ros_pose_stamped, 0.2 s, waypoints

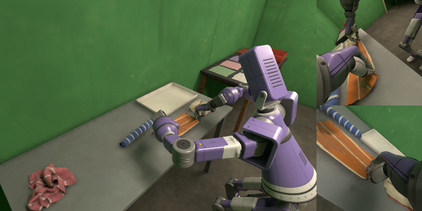R 474 -90 890, 2 0 -100, 100 6 2, 0, tips 17 47 121, 23 58 125, 3 52 124, -12 51 122. L 491 184 893, -1 -5 -100, 14 99 -5, 0, tips 13 -41 124, 21 -47 125, 4 -49 126, -13 -47 122. Base. Camera 18 922 1702, 53 -64 -56, -75 -66 5
right_pose: {position: {x: 0.4742, y: -0.0903, z: 0.8896}, orientation: {x: 0.684, y: 0.729, z: 0.006, w: 0.009}}
right_gripper: {position: 0.0000}
right_thumb: {thumb_x: 0.0170, thumb_y: 0.0474, thumb_z: 0.1209}
right_index: {index_x: 0.0228, index_y: 0.0582, index_z: 0.1252}
right_middle: {middle_x: 0.0033, middle_y: 0.0524, middle_z: 0.1235}
right_ring: {ring_x: -0.0125, ring_y: 0.0514, ring_z: 0.1215}
left_pose: {position: {x: 0.4914, y: 0.1843, z: 0.8928}, orientation: {x: -0.069, y: -0.997, z: 0.023, w: 0.002}}
left_gripper: {position: 0.0000}
left_thumb: {thumb_x: 0.0125, thumb_y: -0.0411, thumb_z: 0.1243}
left_index: {index_x: 0.0211, index_y: -0.0473, index_z: 0.1246}
left_middle: {middle_x: 0.0039, middle_y: -0.0493, middle_z: 0.1257}
left_ring: {ring_x: -0.0129, ring_y: -0.0466, ring_z: 0.1218}
base: {forward: 0.0000, left: 0.0000, turn_left: 0.000}

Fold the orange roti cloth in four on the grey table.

right_pose: {position: {x: 0.4740, y: -0.0903, z: 0.8923}, orientation: {x: 0.684, y: 0.729, z: 0.006, w: 0.009}}
right_thumb: {thumb_x: 0.0185, thumb_y: 0.0676, thumb_z: 0.1098}
right_index: {index_x: 0.0200, index_y: 0.0393, index_z: 0.1171}
right_middle: {middle_x: 0.0043, middle_y: 0.0475, middle_z: 0.1208}
right_ring: {ring_x: -0.0125, ring_y: 0.0513, ring_z: 0.1215}
left_pose: {position: {x: 0.4909, y: 0.1840, z: 0.8962}, orientation: {x: -0.069, y: -0.997, z: 0.026, w: 0.005}}
left_gripper: {position: 0.0004}
left_thumb: {thumb_x: 0.0194, thumb_y: -0.0738, thumb_z: 0.1074}
left_index: {index_x: 0.0183, index_y: -0.0300, index_z: 0.1163}
left_middle: {middle_x: 0.0050, middle_y: -0.0389, middle_z: 0.1203}
left_ring: {ring_x: -0.0129, ring_y: -0.0465, ring_z: 0.1218}
base: {forward: 0.0000, left: 0.0002, turn_left: 0.000}
